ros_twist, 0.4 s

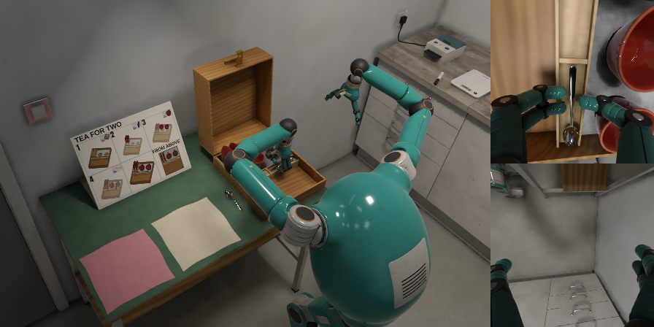R 485 -380 208, 12 1 -99, 99 0 12, 126, tips 0 -91 135, 12 89 136, -12 90 136. L 502 -51 44, 12 0 -99, 99 -1 12, 14, tips 0 16 129, 12 -15 130, -12 -15 130. Base. Camera -502 963 1446, 55 -46 -70, -60 -80 5

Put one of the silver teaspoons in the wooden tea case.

right_twist: {linear: {x: 0.000, y: 0.000, z: 0.000}, angular: {x: 0.00, y: 0.00, z: 0.00}}
right_gripper: {position: 0.126}
right_thumb: {thumb_x: 0.000, thumb_y: 0.000, thumb_z: 0.000}
right_index: {index_x: 0.000, index_y: 0.000, index_z: 0.000}
right_middle: {middle_x: 0.000, middle_y: 0.000, middle_z: 0.000}
left_twist: {linear: {x: -0.002, y: 0.000, z: 0.011}, angular: {x: 0.00, y: 0.00, z: 0.00}}
left_gripper: {position: 0.017}
left_thumb: {thumb_x: 0.000, thumb_y: 0.000, thumb_z: 0.000}
left_index: {index_x: 0.000, index_y: 0.000, index_z: 0.000}
left_middle: {middle_x: 0.000, middle_y: -0.004, middle_z: 0.003}
cmd_vel: {linear: {x: 0.000, y: 0.000}, angular: {z: 0.000}}
